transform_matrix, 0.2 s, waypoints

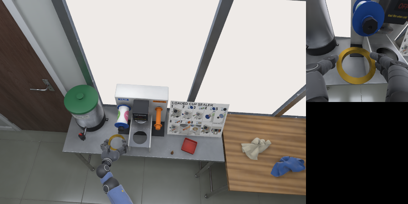R 756 -348 174, 83 -9 -55, -7 -100 5, 97, tips 0 -65 177, 15 46 178, -15 64 178. Base. Camera 289 -586 1550, 50 1 -86, 5 -100 3
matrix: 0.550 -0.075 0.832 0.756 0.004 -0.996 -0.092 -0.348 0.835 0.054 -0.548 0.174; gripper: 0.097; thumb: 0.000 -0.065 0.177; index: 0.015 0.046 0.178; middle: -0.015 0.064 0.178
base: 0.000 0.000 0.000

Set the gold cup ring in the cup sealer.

matrix: 0.551 -0.054 0.832 0.754 0.015 -0.997 -0.075 -0.398 0.834 0.053 -0.549 0.188; gripper: 0.082; thumb: 0.000 -0.053 0.178; middle: -0.015 0.044 0.178
